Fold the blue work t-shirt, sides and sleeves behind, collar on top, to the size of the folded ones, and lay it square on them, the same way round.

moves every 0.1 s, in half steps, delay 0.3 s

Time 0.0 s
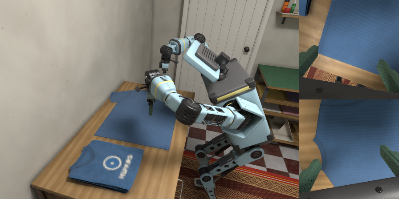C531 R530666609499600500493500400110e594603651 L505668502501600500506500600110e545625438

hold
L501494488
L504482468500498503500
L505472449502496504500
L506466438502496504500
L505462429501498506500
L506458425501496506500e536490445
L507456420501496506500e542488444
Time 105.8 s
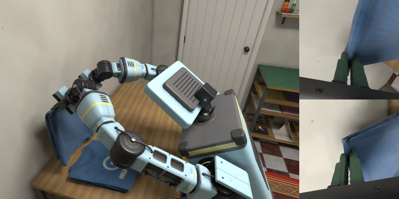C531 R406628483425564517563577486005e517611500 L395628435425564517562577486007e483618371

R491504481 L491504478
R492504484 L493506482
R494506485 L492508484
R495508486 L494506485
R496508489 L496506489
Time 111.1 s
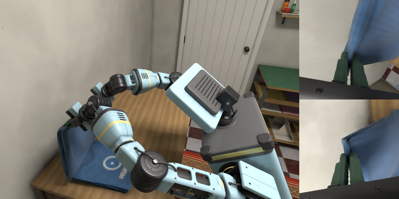C531 R424638468425564517563577486005e534616489 L413637420426565517563576485007e501623354

R521524495498502496500 L522526494
R522526494 L522526494500502497500
R524526495500500497500 L524526495
R525526496 L524526495500500497500
R526526495500500497500 L525526493498500496500
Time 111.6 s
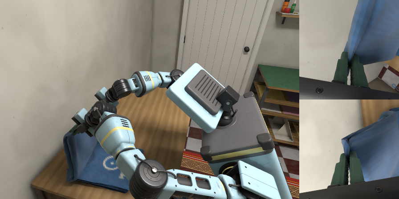C531 R430645466427566517565575485005e535615495 L419645418427567517565575485007e501626348

R525528493498500496500e508492513 L525528493
R526528492 L526530495500500497500
R528528493500500497500 L528530493498500496500
R530530493500500497500 L529530491e504504478
R532530494500500497500 L530530493500500497500e504504478
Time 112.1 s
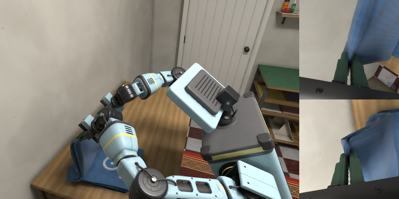C531 R437653465429568516567573484005e537614501 L426653417429568517567573485007e501628342

R532530494498500496500 L533530492500500497500e504506478
R532532491499500494500 L533532492498500496500
R533534492 L532532491
R533532492500500497500 L533532492500500497500
R533532492 L533532492498500496500
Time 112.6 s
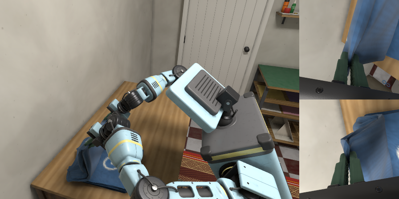C531 R445661463431571516569571484005e539613505 L434661415431571516569571484007e502630336

R533532492500502497500e504498505 L533532492498500496500
R530532493499502494500e503496502 L530534493500502497500
R530530493 L529534491500500497500
R530532493500500497500 L530532493498500496500
R530534493498500496500 L532534494498500496500
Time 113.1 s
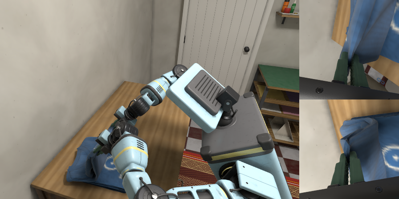C531 R454670461433572516570569483005e541613508 L443670413433573515571569484007e503633331

R530534493498500496500 L530534493500500497500
R530534493500500497500 L530534493500500497500
R532534491500500497500 L530534493498500496500e503504490
R530532493498500496500 L530534493498500496500
R529532494499500494500 L530532493
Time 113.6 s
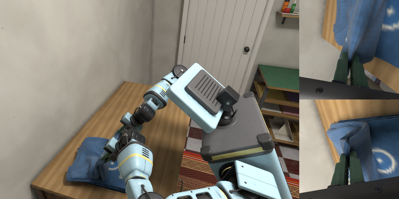C531 R463679459435575515573567483005e541614510 L452679411435574515573567484007e503637327

R529532494e496502495 L530532493498502496500
R528532493500500497500 L528530493499502494500
R526528492500500497500 L525528493
R526528495500500497500 L525528493500500497500
R525524493500500497500 L525526493498500496500
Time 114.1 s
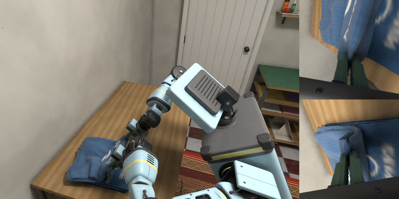C531 R471688457437577515575564483005e540616510 L460688409438577515575564482007e504640325

R525522493498500496500 L525524493
R522522494 L524522495500500497500
R521522495500500497500 L522522497500500497500
R521520495 L521520495500500497500
R521518495500500497500 L519518494
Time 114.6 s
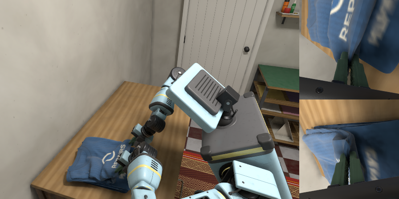C531 R478695455440579514577562482005e539618511 L467695407439578514576562482007e504643323

R519518494 L519518494500500497500
R518516496 L518516496
R512510497e499496494 L510510497498500499500
R504502498500502497500
hold
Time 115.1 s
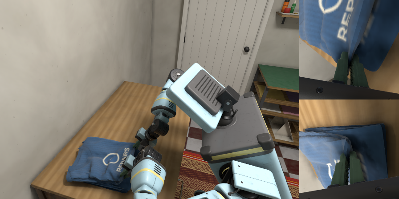C531 R484700454441580513578561482005e538620511 L473700406441580514578560482007e504646322

R500500500500500500500
hold
hold
R506502499499500502500 L507502498
R511504498499500504500 L511504496500502503500
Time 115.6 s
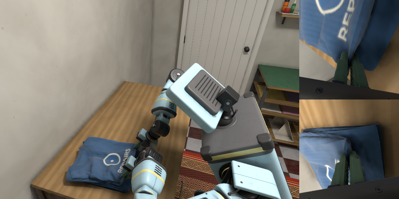C531 R485701454441580514578560482005e538620510 L473701406441580514578560482007e504646322

R514506498502502504500 L512506497501502506500
R512508497502502504500 L511508498501502506500e501500496
R511508498502502504500 L511508498
R511506498502502504500 L510506497502500504500
R512506497500502503500 L510508497502500504500
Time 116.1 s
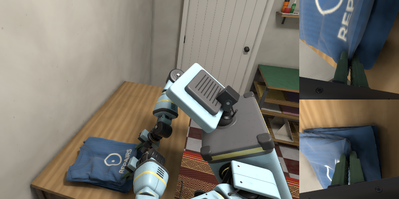C531 R487702453439578514576562482005e537620509 L475702405439578515576563482007e504647321

R511508496499500504500 L510508497499502504500
R510508497502500504500 L507508498499502504500
R508508499502502504500 L507508500500502503500
R510506497 L507506498500502503500
R510506497500502503500 L507506498500502503500
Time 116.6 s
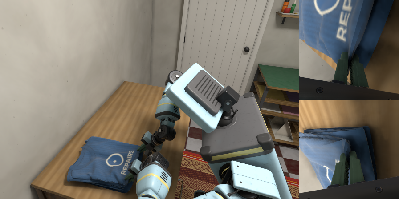C531 R489704452437576515573565481005e536622508 L478704404437576516573565482007e505648321

R508506499500502503500 L507508498500500503500
R508508499500502503500 L507510498500500503500
R508508499500500503500 L506508499500502503500
R507508498500500503500 L506508499500502503500
hold
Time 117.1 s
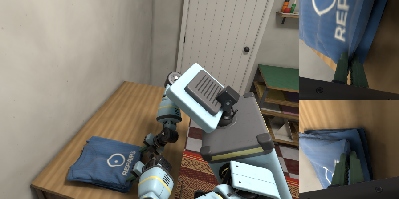C531 R492706452434573517571568481005e535623506 L480706404434573517571568481007e505650320

R502502501
hold
hold
hold
R496498502499500502510 L497500500498500499507
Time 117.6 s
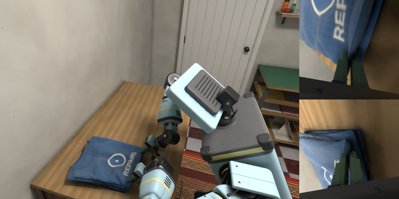C531 R493707452433572517570569481005e534624505 L480707404433572518569570481007e505652320

R490494503497500500517 L493498502496498499515
R490492503497500500500 L490496503496498499500
R493492502499500502506 L493492502498500499506
R497494500 L496492502
R498494499 L497494500
R497494500 L497496500
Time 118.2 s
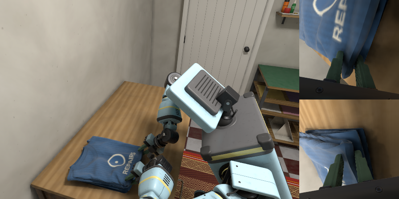C531 R492706452433572516569569480022e535624507 L479707404433572516569569480022e504651321

R499496502 L500496500
R504496498 L506496499
R511496496500500497500 L510496497498500499500
R518496496 L516498495500500497500
R522498497500500497500e502490497 L524498495500500497500
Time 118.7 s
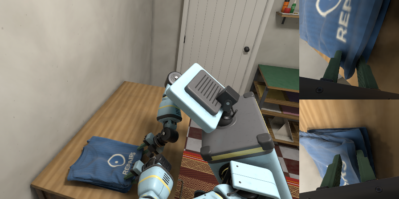C531 R491705452432572516569570480028e535623507 L479705404433572516570569480028e504650321

R525498493500500497500e502488494 L525498493498500496500
R525496493499500494503 L525496493498500496503
R525494493499500494500 L525494493499500494500e502488501
R525492493499500494504 L524490495499500494504
R525488493498500493500 L524488495499500494500
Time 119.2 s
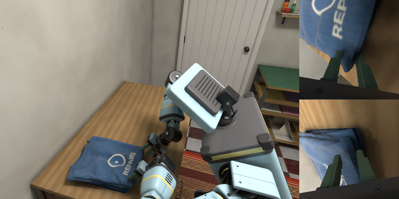C531 R497704451434574516571568480028e536621506 L484704403435574515572567479028e505649320

R522484494498500493503 L525486493499500492503
R518482496499500492500 L518480496497500490500
R512478497497500490506 L511478498497500490506
R506474502497500490500 L505474496499500492500
R501468506499498492507 L499468494499498492507
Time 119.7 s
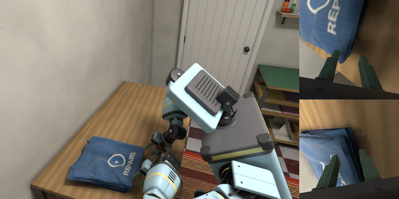C531 R503701449439578515575563479037e537619507 L491701401440578515576562479037e505647320

R498460509499498492500e525472521 L494460491499498492500
R496454512499498492509e527474525 L491454488499498492509
R495448516500498490500e523496539 L491448486499498492500
R495444521500498490508e522504541 L489444484500498490508
R493444522500498490500e523500537 L486442485500498490500
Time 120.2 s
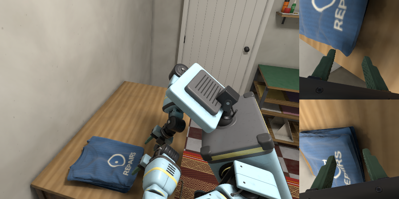C531 R504692451445583513580556479057e542613511 L491692400446583513580555479057e507641318

R493442520499498492508e519506534 L488442483499498492508
R493444520497500490500e517506528 L488444483497498490500
R491446518497500490505e517498520 L487446488497498490505
R491448516499500492500e510500513 L486448489499500492500
R491450516499500492506e504508511 L486450489499500492506
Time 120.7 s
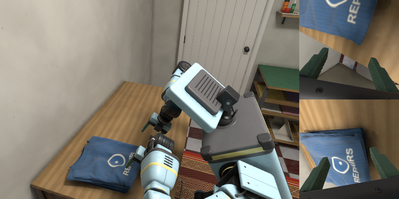C531 R503676456453588511585548480075e548613522 L488676395453588511585548480075e511633313

R488452516499500492500e504504508 L483450490499500492500
R485454516499500492506 L482452494498500493506
R484452515499500492500 L479452495498500493500
R484452515498500493505 L478452493496500492505
R482452514498500493500 L476452495497500490500
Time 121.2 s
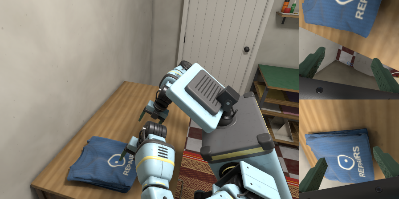C531 R500662460460591509589541480092e551614526 L484662392461592510589540479092e513628312

R481452516499500492504 L474454495499500492504
R478452513499500492500 L472454494498500493500e501476516
R476452515499502494505 L472452494498498493505
R476454515499500494500 L471452499498498493500
R475454517498500493504e497484480 L468452499498500493504
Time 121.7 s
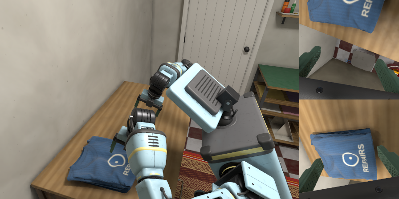C531 R495648464468594508592533479101e552611525 L477649391469595508592532478101e513623316

R474454515498500493500e497482478 L468454499498500493500
R475456514499500494500 L471458499498500493500
R484474508 L481474499
L493492500
hold
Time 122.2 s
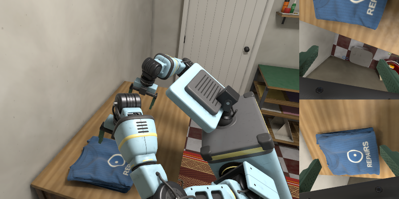C531 R488635468474596506594527478110e551607520 L469636390476597506594525478110e512617323

hold
B505500500
L500500500 B517500500
B532500500
B543500500
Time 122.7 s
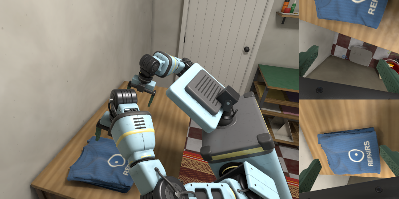C531 R486633469475597506594526478110e550606518 L467634390477597505595524478110e511615326

B545500500
B537500500
B522500500
R511494498500500500500
hold
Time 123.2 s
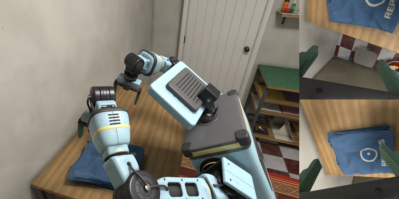C531 R466634474475597506594526478110e533606522 L447634395477597505595523478110e494615330

R507496498
hold
hold
hold
hold
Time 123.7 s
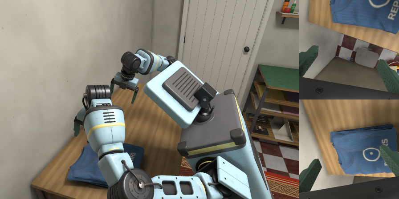C531 R465633474475597506594526478110e528606523 L446633395477597505595524478110e489615331

R489516504498500499497 L490516500500500500497
R474534511500500497493 L477532501500500497493
R465546517501500496500 L469544502499500494500
R462548517499500494495 L468548503498500496495
R462554517498500496500 L466554502498500496500
